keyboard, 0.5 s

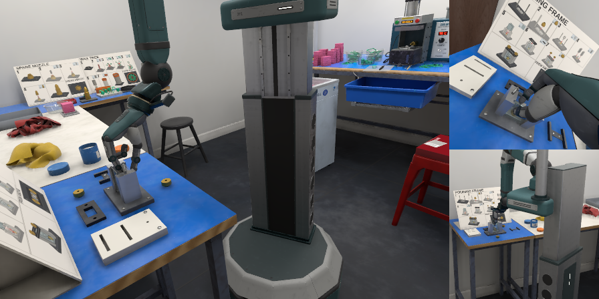R -261 280 606, 2 99 -17, -86 -7 -51, 3, tips 15 34 124, 15 60 126, 6 43 70. Base. Camera 1164, -4 39 92, 99 10 0

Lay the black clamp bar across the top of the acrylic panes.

> a1 r22 middle 0 0 3
